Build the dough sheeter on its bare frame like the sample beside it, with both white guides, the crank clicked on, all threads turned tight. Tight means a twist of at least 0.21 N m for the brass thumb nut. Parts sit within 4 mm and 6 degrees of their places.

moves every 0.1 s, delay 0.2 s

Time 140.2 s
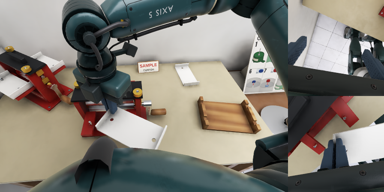C550 R473578303500600499592500461003e548512325 L386533273500600499597500525110e376497202 E485550

R461520503501475500500
R476513504501485500500
R490505503
R498501502
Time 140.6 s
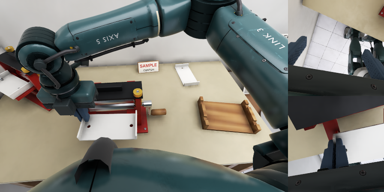C550 R454587302500600499600500505003e527521324 L386533273500600499597500525110e376497202 E485550

hold
hold
hold
R500500506499500499500
R499502512
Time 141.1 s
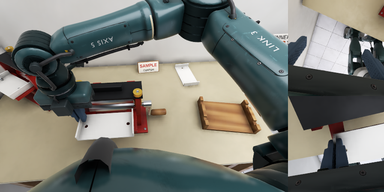C550 R452588303500600500600500508003e525522323 L386533273500600500597500525110e376497202 E485550

R499503515499501499500
R499503514499501499500
R500505509
R500507503500500499500
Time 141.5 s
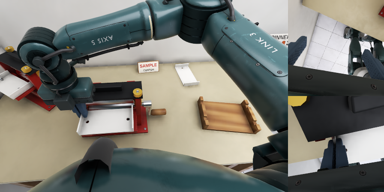C550 R452589308501600498600499507003e525524323 L386533273500600500597500525110e376497202 E485550

R500509500
R500510500
R500509500
R500508500
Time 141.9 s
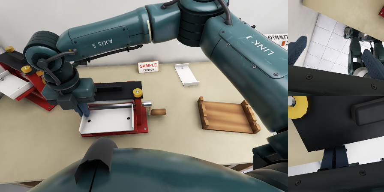C550 R452592309502600498600498507003e525525323 L386533273500600500597500525110e376497202 E485550

R500507500
R500505500
hold
hold
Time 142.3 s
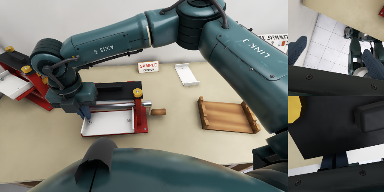C550 R452595309502600498600498507003e524527323 L386533273500600500597500525110e376497202 E485550

R500501500500500500512
hold
hold
hold
R502490499500503500500
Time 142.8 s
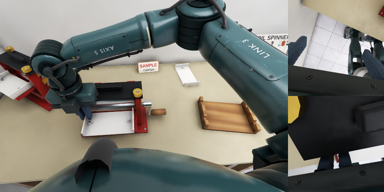C550 R452596309502600498600498507014e524528323 L386533273500600500597500525110e376497202 E485550

R505473498500509500500
R515460496500520500500
R531456493500534500500
R544461494500544501500e545468504
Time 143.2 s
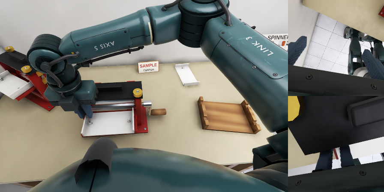C550 R453591309502600498600498501015e526525324 L386533273500600499597500525110e376497202 E485550

R551469499500548501500
R552478504499550500500
R551485509499551500500
R549492513500551500500
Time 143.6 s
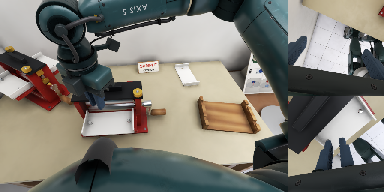C550 R469574307499600498584500446015e543513325 L386533273500600500597500525110e376497202 E485550

R547497517500550499500e550490490
R545500519499550499500e547493488
R543502520499550500500e545498487
R541505522500551500500e541500486
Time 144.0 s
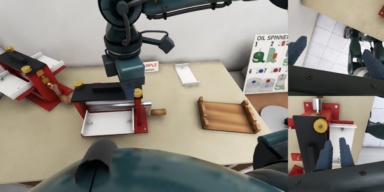C550 R490570313498600499526499403015e565507322 L386533273500600500597500525110e376497202 E485550

R539508524500551499500
R538509525500550499500
R537510526500550499500
R535512527500550500500
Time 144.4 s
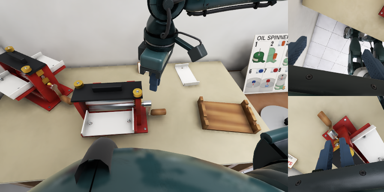C550 R507572322498600499454499411015e583508316 L386533273500600500597500525110e376497202 E485550

R534514528500550500500e523508488
R534516529500550499500e518507490
R533516530500550499500e515508492
R532519532500550500500e512510494
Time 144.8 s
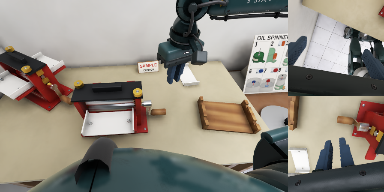C550 R522577333499600500406499465015e595512311 L386533273500600500597500525110e376497202 E485550

R532521534500550500500e509510496
R531522536500550500500e505510499
R530524538500550500500e500510503
R530528541500550500500e496512507
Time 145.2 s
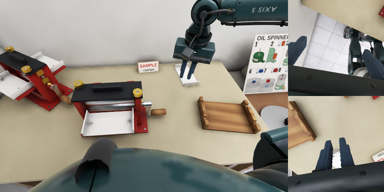C550 R536585347500600500407500537015e600516308 L386533273500600500597500525110e376497202 E485550

R529531544500548500500e491513511
R525529541500541500500e487511513
R518524532500530499500
R509515520501517499500
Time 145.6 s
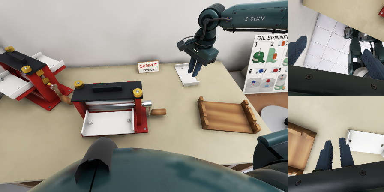C550 R549597364500600500456500590015e599521311 L386533273500600500597500525110e376497202 E485550

R503507509501507500500
hold
hold
hold
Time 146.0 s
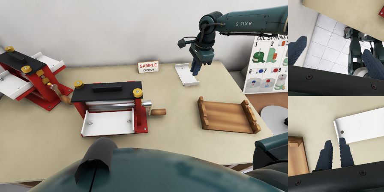C550 R555604373500600500485500599015e595524314 L386533273500600500597500525110e376497202 E485550

R496511500500499500507
R492523500
R492533500
R494536500e494522506
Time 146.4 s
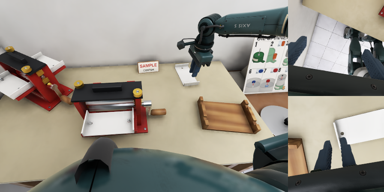C550 R554607373500600500484500599022e595524315 L386533273500600500597500525110e376497202 E485550

R498532500
R499523500
R499511500
R500504500
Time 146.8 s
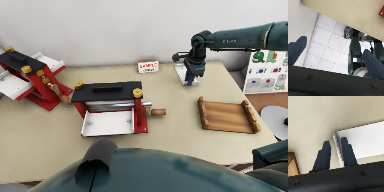C550 R551621373500600500484500599022e591532318 L386533273500600499597500525110e376497202 E485550

hold
hold
R500500500500500500478
hold
hold
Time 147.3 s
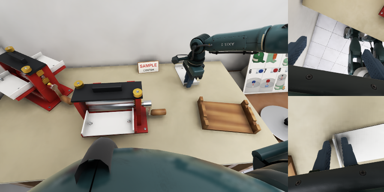C550 R551623373500600500484500599022e591534318 L386533273500600500597500525110e376497202 E485550

hold
hold
hold
R500496500500499500500
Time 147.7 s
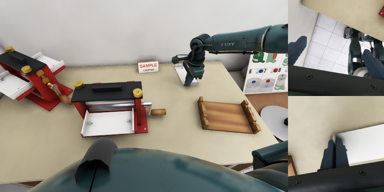C550 R551623373500600500484500599003e591534318 L386533273500600500597500525110e376497202 E485550

R498480499500496500500
R493462499501492500500
R479451496501483500500
R465451491500474500500
R453457486499467500500
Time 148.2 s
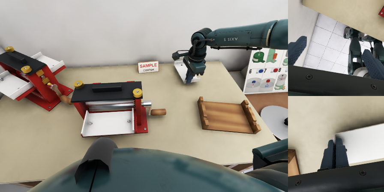C550 R550615373500600500478500598003e592530317 L386533273500600499597500525110e376497202 E485550

R447464481500463500500
R444471478500461500500e475483509
R443477475500460500500
R441483473500460500500
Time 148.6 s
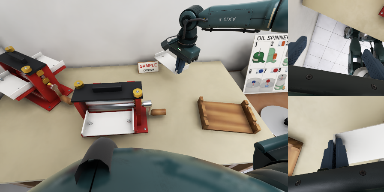C550 R532596367500600500437500578003e587523319 L386533273500600499597500525110e376497202 E485550

R441487471500462500500
R441492469500464500500
R443496470500468500500
R453500475500477500500
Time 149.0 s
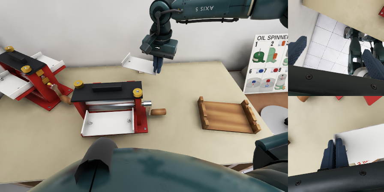C550 R507588356500600500405500530003e574518323 L386533273500600499597500525110e376497202 E485550

R466503482499485500500
R483502490500493501500
R495501497500498501500
R500500500
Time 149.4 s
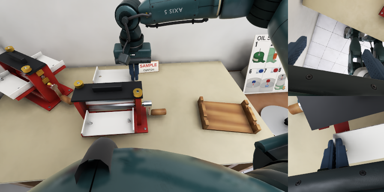C550 R488588345501600499400501494003e559518326 L386533273500600499597500525110e376497202 E485550

hold
hold
R500501496
R500502491
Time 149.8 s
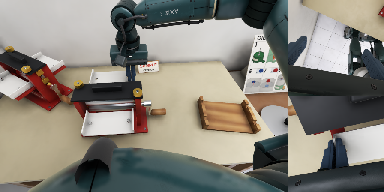C550 R486588345500600499400500492003e558518327 L386533273500600499597500525110e376497202 E485550

R501502489
R501502490e502496499
R500504495
R500507498
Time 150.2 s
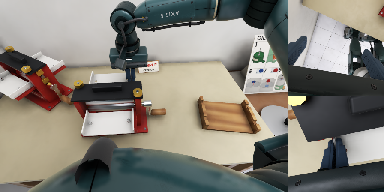C550 R486589341500600499400500492003e559518326 L386533273500600500597500525110e376497202 E485550

R500509500
R500510500
R500509500
R500509500
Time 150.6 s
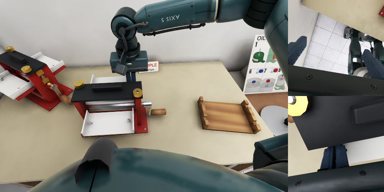C550 R486591340500600499400500492003e558518327 L386533273500600499597500525110e376497202 E485550

R500507500
R500505500
hold
hold
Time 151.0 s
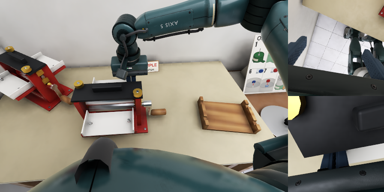C550 R486595340500600499400500493003e558520327 L386533273500600500597500525110e376497202 E485550

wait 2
R500501500500500500540
R500501500500500500540
R500500500500500500540
R500500500500500500540
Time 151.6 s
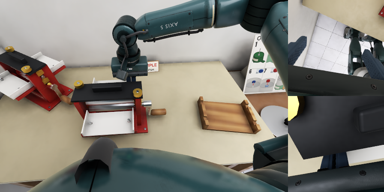C550 R486595340500600499400500493004e558520327 L386533273500600500597500525110e376497202 E485550

R500500500500500500540
R500500500500500500538
hold
hold
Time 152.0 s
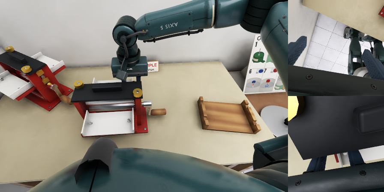C550 R486596340500600499400500493040e558520327 L386533273500600500597500525110e376497202 E485550

hold
hold
hold
hold
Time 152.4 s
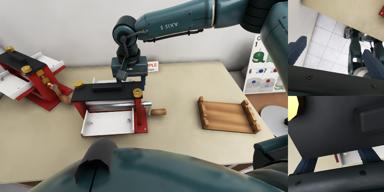C550 R486596340500600499400500493069e558520327 L386533273500600500597500525110e376497202 E485550

R500492501
R501478501
R507464503
R516457504
R527460499
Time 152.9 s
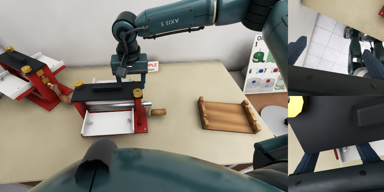C550 R486592340500600499400500493069e559518327 L386533273500600499597500525110e376497202 E485550

R536469489
R536481483
R530491484
R519498489
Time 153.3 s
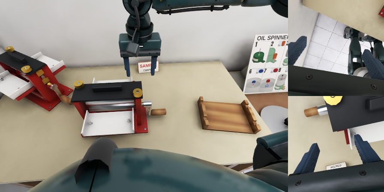C550 R497576339500600500400500493069e570511323 L386533273500600499597500525110e376497202 E485550

R509500495e509498496
Re502497498
hold
hold
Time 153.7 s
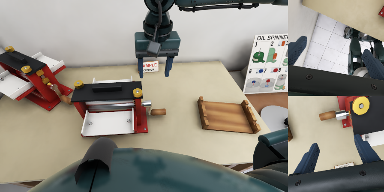C550 R506573334500600500400500493069e579510319 L386533273500600500597500525110e376497202 E485550

hold
hold
hold
hold
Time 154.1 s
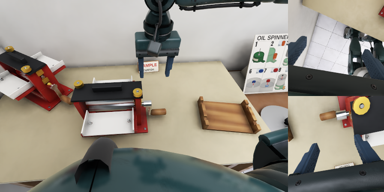C550 R506573334500600499400500493069e579510319 L386532273500600500597500525110e376497202 E485550

hold
hold
hold
hold
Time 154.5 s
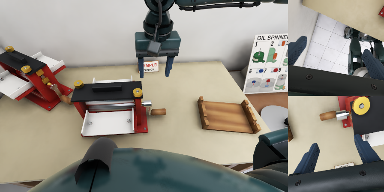C550 R506573335500600499400500493069e579510319 L386533273500600499597500525110e376497202 E485550

done
